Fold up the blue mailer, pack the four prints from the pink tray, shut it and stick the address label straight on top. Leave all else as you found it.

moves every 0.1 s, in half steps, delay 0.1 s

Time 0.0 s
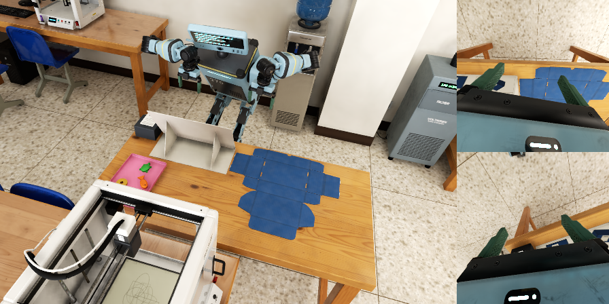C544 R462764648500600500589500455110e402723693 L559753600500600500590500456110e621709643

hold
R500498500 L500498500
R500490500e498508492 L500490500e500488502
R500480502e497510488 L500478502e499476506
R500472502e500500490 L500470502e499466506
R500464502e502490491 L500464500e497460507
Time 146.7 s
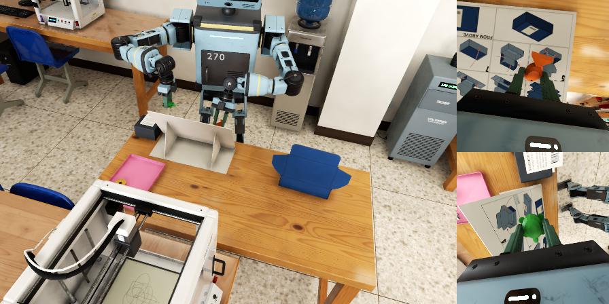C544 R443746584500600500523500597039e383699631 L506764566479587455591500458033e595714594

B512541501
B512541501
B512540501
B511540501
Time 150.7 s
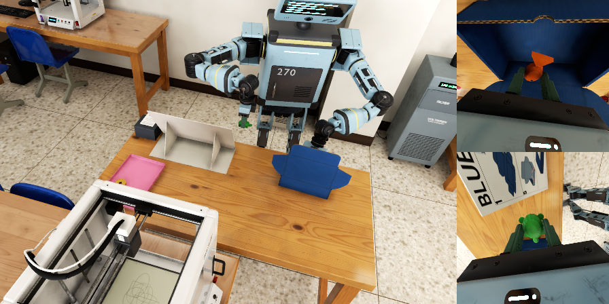C544 R535746552500600500521500598039e473699598 L611792518472587459583500444033e694725571

L500564502e484532509
L500546502e488522508
L498534502e490516506
L498520500
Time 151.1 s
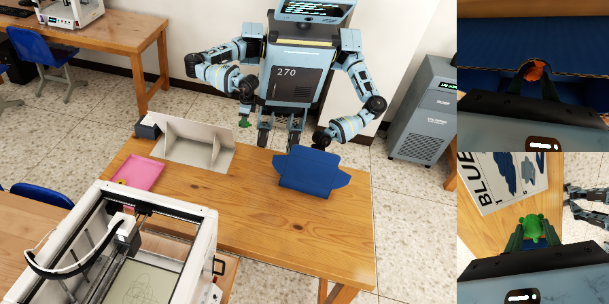C544 R535746552500600500521501598039e473699598 L611805518472587459583500444033e692731573

hold
hold
hold
hold
L500500500500500500512
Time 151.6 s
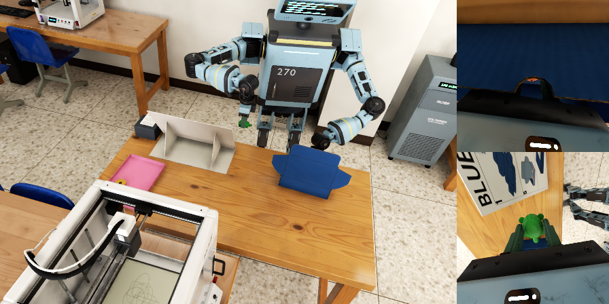C544 R535746552500600500521500598039e473699598 L611807518472587459583500444033e691731573

hold
hold
hold
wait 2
L500452500
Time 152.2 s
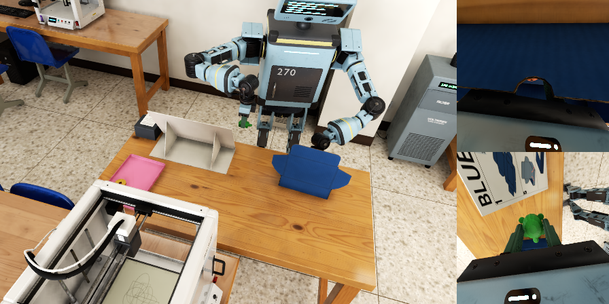C544 R535746552500600500521500598039e473699598 L611807518472587459583500444045e691731573

R508502500 L500404500
R544510494 L502382500e529440485
R586524489 L506390508e528440487
R607530484 L519400521508492498500e528444493
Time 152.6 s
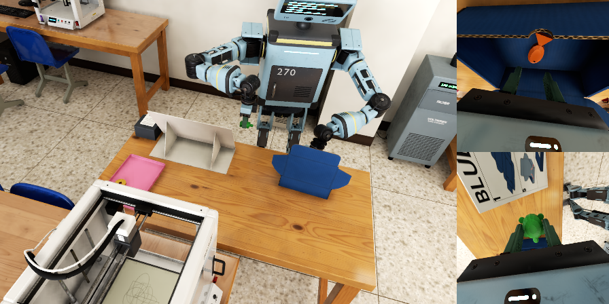C544 R541748551500600500521500598039e479701592 L611788518472587459583500444045e697720571

R609528484 L535408539516484493500e530448497
R607528484 L548420556522478491500e534452503
R603532482 L557430568526474489500e534454507
R599536474498496500500 L561432572526472489500
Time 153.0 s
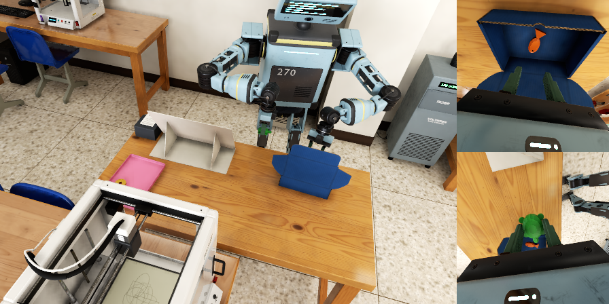C544 R564754548499600500521500598039e496704578 L619769528481592466589502455045e704710571

R595544466498494500500 L561432574528472489500
R589554459500492500500 L561434576528474489500
R582556451500490498500 L557436570526476489500
R578558449500488498500 L536460545518484491500
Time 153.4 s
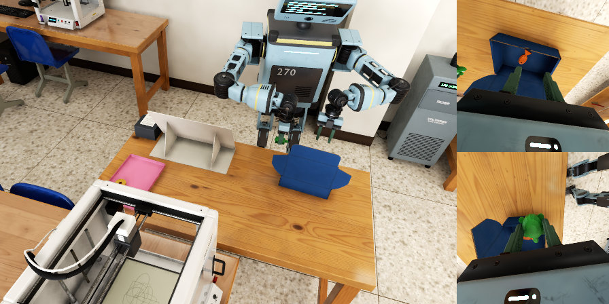C544 R584764540499600500517500599039e516710570 L632754543494598481596501473045e712701574

R574560449498488500500 L513486516
R564574456498490500500
R551586464498492498500e574534499
R529600479498494498500e552540506
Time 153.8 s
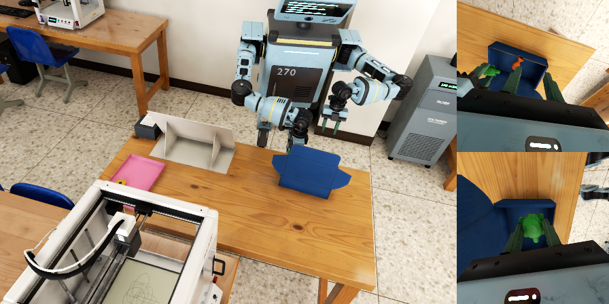C544 R598776531500600500510500600039e531715568 L636751547497599486598500478045e712700574

R510602490
R498596498500500500500
R496578500
R498558500
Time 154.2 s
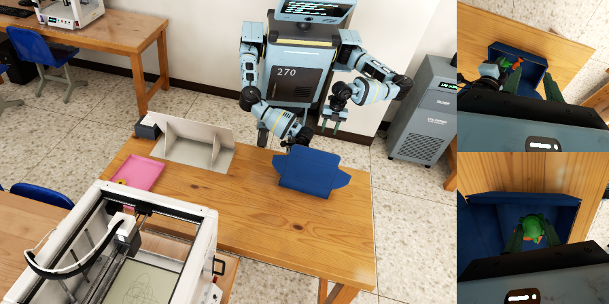C544 R602799528500600501508499600039e541726571 L635751547497599486598500478045e712701574

R498542500
R500520500
hold
hold
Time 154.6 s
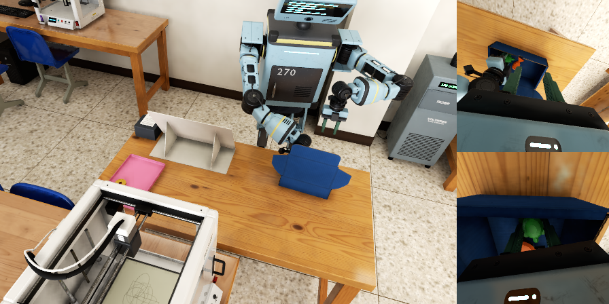C544 R602806528500600500508500600039e543729572 L635751547497599486598500478045e712701574

hold
hold
R500500500500500500512
hold
hold
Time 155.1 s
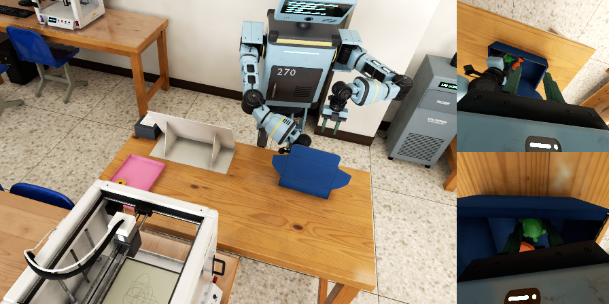C544 R602806528500600500508500600051e543729572 L635751547497599486598500478045e712701574

hold
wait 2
R500444500
R498388500e463444477
R490364500500502500500e453430476
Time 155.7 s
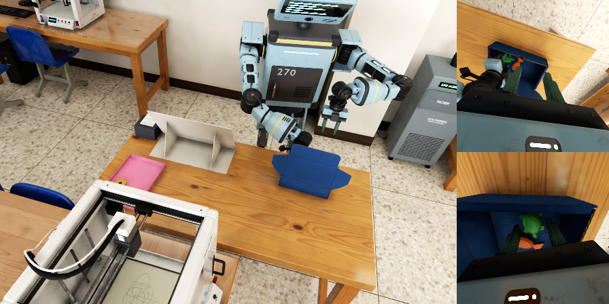C544 R602799528500600500508500600051e541728572 L636751547497599486598500478045e712701574

R474374511500506500503e445438484
R443394526500520500500e416452495
R413412537502534500503e392462510
R394432546502540500500e383472522
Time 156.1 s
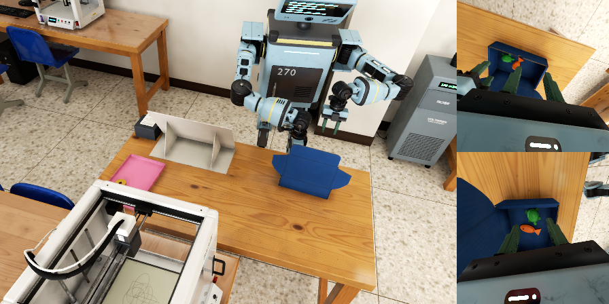C544 R591772533500600499521500598057e522713569 L636751547497599486598500478045e712701574

R390434548502540500503e381472532
R390436550502540500500e385472542
R390438550502540500503
R388436550502540500500
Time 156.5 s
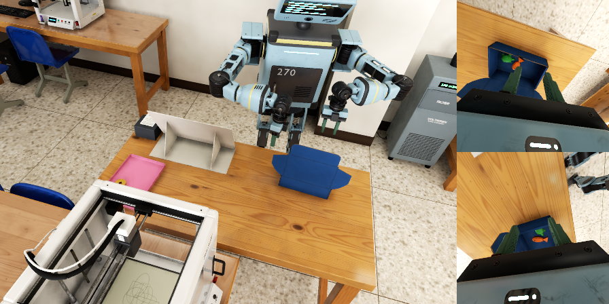C544 R570760542500600499545500589064e503708575 L635751547497599486598500478045e712701574

R388438550502538500503
R388436548502540500500
R396442546502538500500
R435464530502524502500
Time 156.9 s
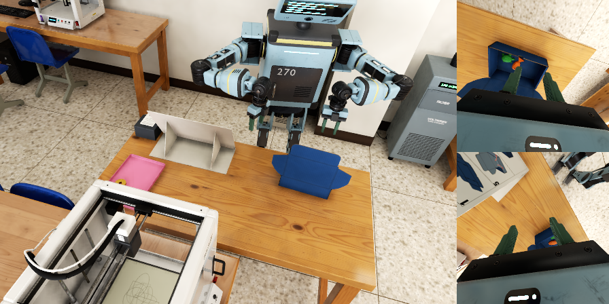C544 R546746553501600500569500573066e482702589 L635751547497599486598500478045e712701574

R476488511
hold
R500500498500500500500
hold
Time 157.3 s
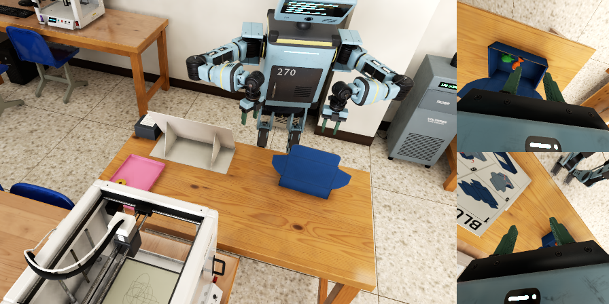C544 R541743555500600500573500568066e476700595 L636751547497599486598500478045e712701574

hold
hold
hold
L500500500
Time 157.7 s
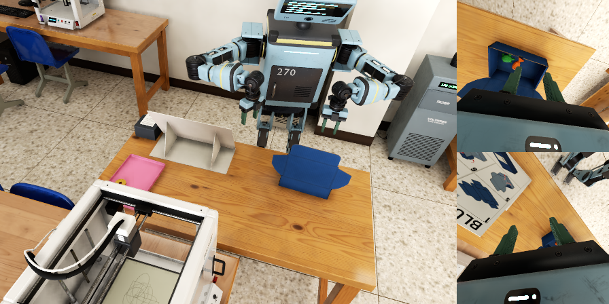C544 R541743555500600500573500568066e476700595 L635751547497599486598500478045e712701574

hold
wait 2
B500498500
B499496500
B498494500
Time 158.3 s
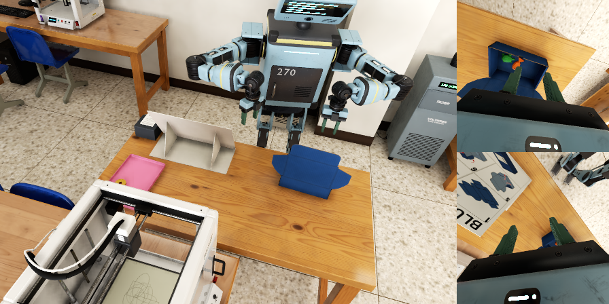C544 R540743555500600500573500568066e475700596 L635751547497599486598500478045e711701575

B497492500
B497490500
B496489500
B496487500
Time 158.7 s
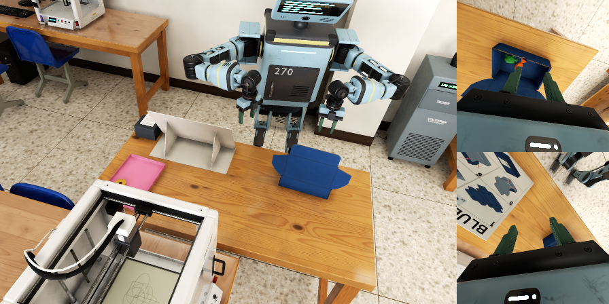C544 R537743557500600500573500568066e472700597 L631751548497599486598500478045e709701576

B495485500
B495482500
B494480499
B494479499
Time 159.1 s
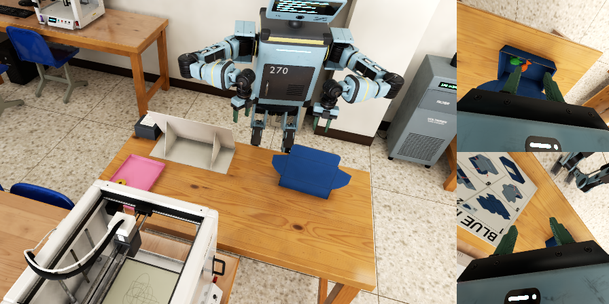C544 R529743559500600500573500568066e464700600 L623751551497599486598500478045e700701578

B493478500
B493476500
B492474500
B491473500
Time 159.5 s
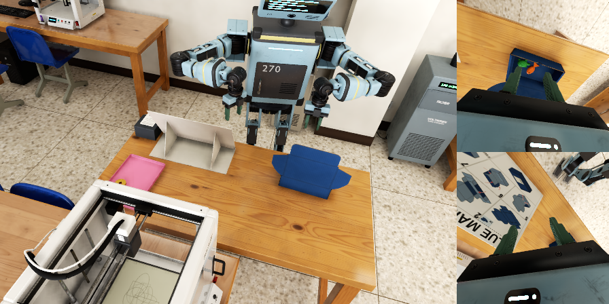C544 R519743563500600500574500568066e454700603 L613751555497599486598500478045e690701582

B491471500
B491470499
B490468499
B490467500
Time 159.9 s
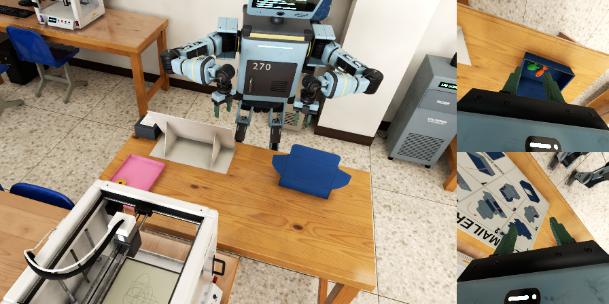C544 R506743567500600500574500568066e441700608 L600751559497599486598500478045e677701586

B490466500
B489465500
B488464500
B488463500
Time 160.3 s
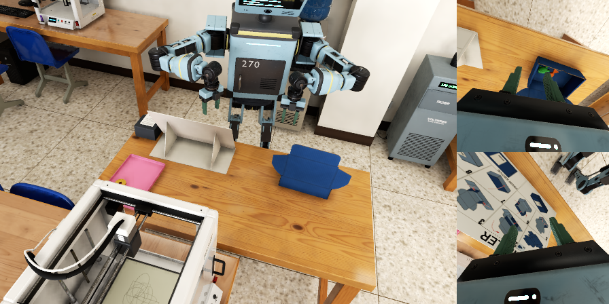C544 R491743573500600500574500568066e426700613 L585751564497599486598500478045e662701592

B489462499
B489461499
B488461500
B487460500
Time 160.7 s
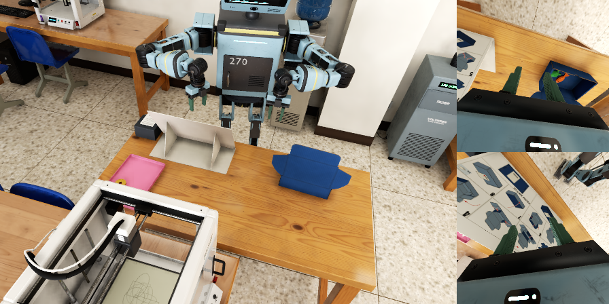C544 R476743578500600500574500568066e414700618 L571751569497599486597500478045e650700595

B487460499
B487459499
B488459500
B488458500
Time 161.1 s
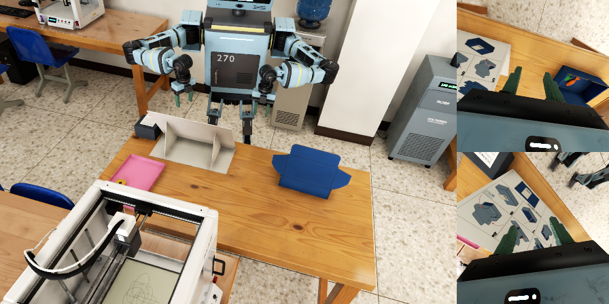C544 R457743585500600500574500567066e392700626 L551751576497599486597500478045e628701603

B487459500
B487459499
B487459499
B487459500
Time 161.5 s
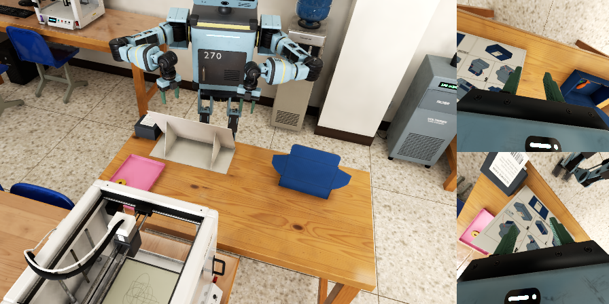C544 R441743591500600500574500567066e379700630 L536751582497599486597500478045e615701608

B487459500
B488460500
B488460499
B488461499
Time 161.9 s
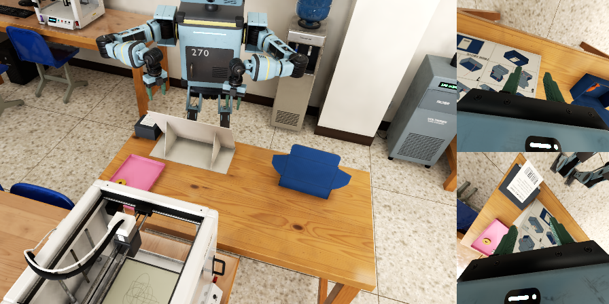C544 R424743597500600500574500567066e362700637 L519751588497599486597500477045e598701614

B488461500
B488462500
B489463500
B489464499
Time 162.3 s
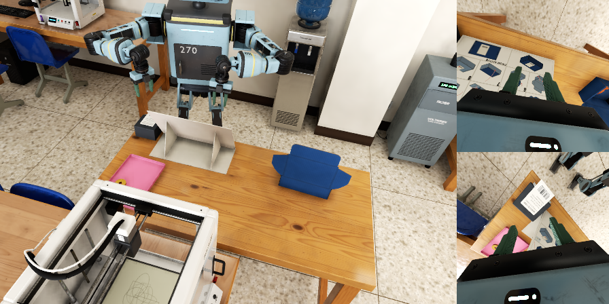C544 R406743603500600500574500567066e341700644 L500751594497599486597500477045e577701621

B489465500
B490466500
B490468500
B490469499
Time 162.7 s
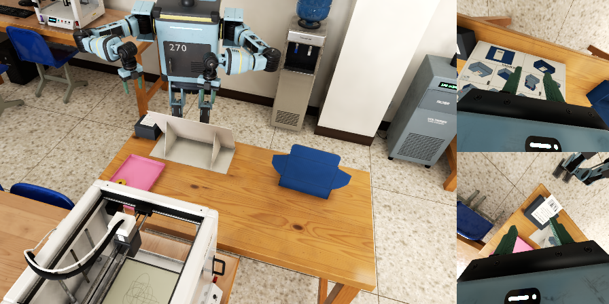C544 R391743609500600500574500567066e327700649 L486751599497599486597500477045e563700626

B491470499
B491471500
B492473500
B492474500
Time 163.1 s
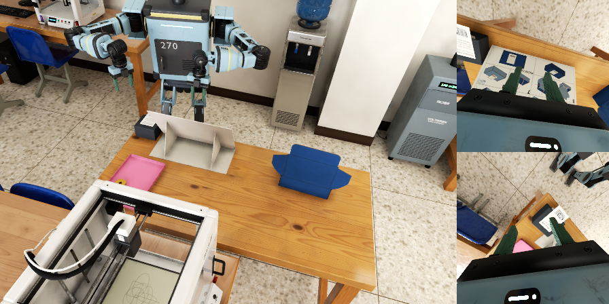C544 R380743613500600500574500567066e317700653 L475751603497599486597500477045e553700629

B493476500
B493478500
B493480499
B494481499
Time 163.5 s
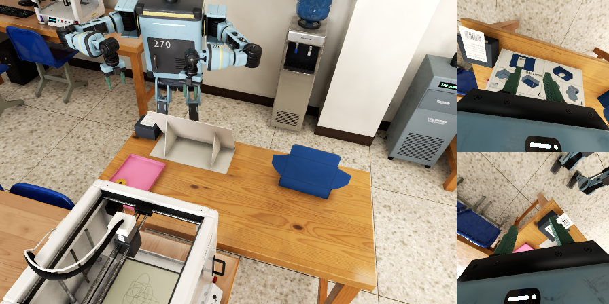C544 R369743617500600500574500567066e305700658 L463751607497599486597500477045e541701634

B495483500
B496485500
B496487500
R502500500 B496488500
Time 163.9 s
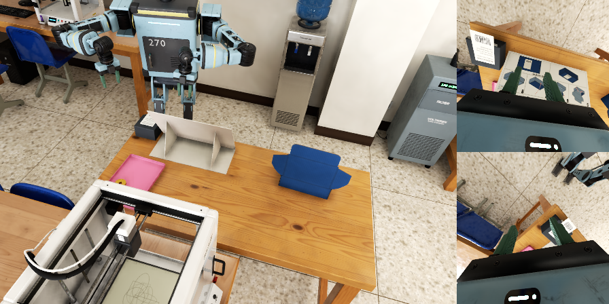C544 R362743619500600500574500567066e298700660 L457751610497599486597500477045e534701636

B497490500
B498493500
B498495500
B499497500
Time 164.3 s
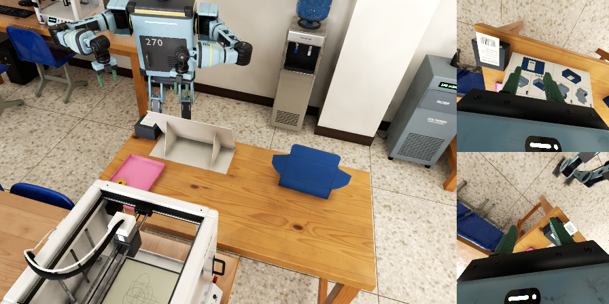C544 R359743620500600500574500567066e295700661 L454751611497599486597500477045e531700637

hold
B500498501
B500496503
B500494506
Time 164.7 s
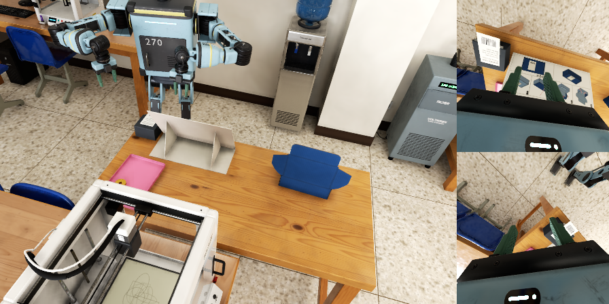C544 R359743620500600500574500567066e294700661 L453751611497599486597500477045e530701638

B501491509
B501488512
B501486515
B501483517
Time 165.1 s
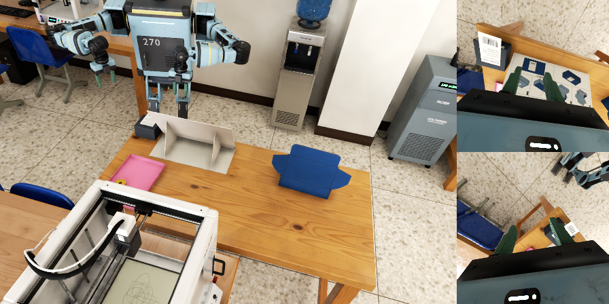C544 R357743618500600500572500570066e291700656 L452751612497599486598500481045e528701641

B501481519
B501478522
B502476524
B502474526
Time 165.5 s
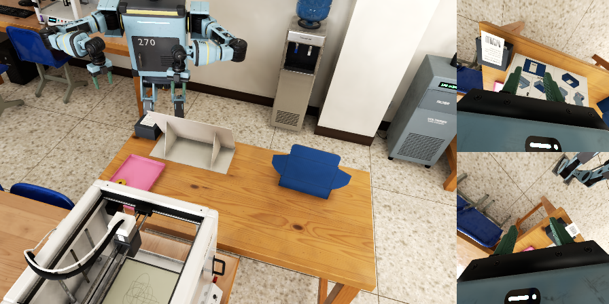C544 R354743614500600500567500574066e286700648 L449751614498599486599500487045e523701648

B502473528
B502471530
B503468532
B503466534
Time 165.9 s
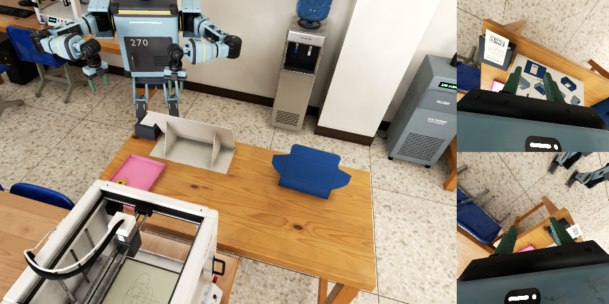C544 R351743608500600500560500580066e279700635 L445751616499599486600500496045e516701657

B503465535
B503464536
B503463537
B503462539
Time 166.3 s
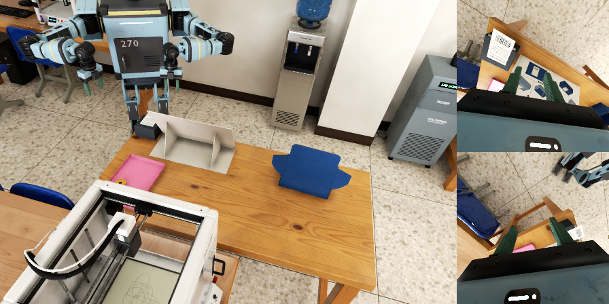C544 R347743600500600500553500585066e274700624 L440751618501599486600500505045e508701664

B503461540
B503461540
B504460540
B504460541
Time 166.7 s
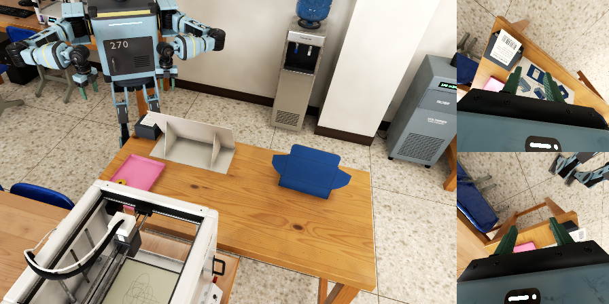C544 R343743590500600500541500591066e268700601 L434751620503599486598500519045e493701676

B504460541
B503460540
B503460540
B503460540
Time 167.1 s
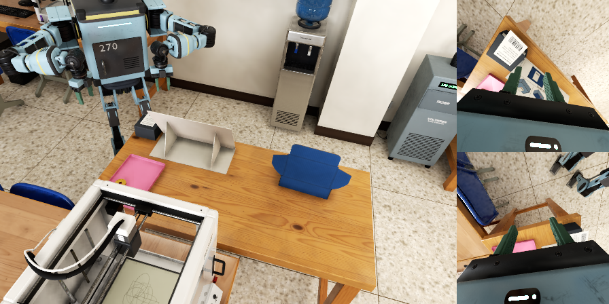C544 R342743582500600500531500595066e266700587 L428751621504599487596500529045e483701682

B504461540
B504462539
B503463538
B503464536
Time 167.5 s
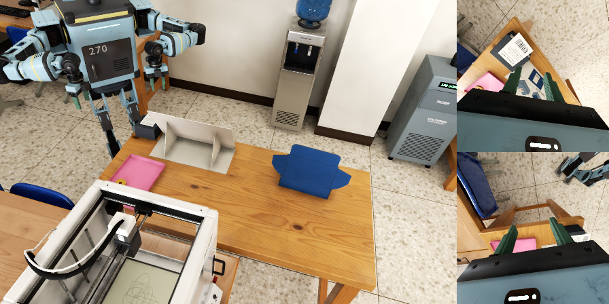C544 R341743571500600500518500598066e265700564 L421751621506599487591500541045e466701689

B503465535
B503467533
B502468532
B502470530
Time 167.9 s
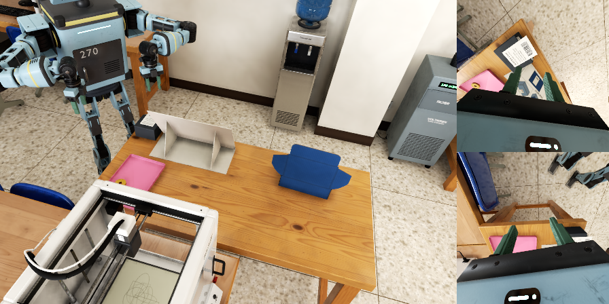C544 R341743562500600500508500600066e266700548 L416751621507599488586500550045e454701693

B502472528
B502475526
B502477524
B502478522
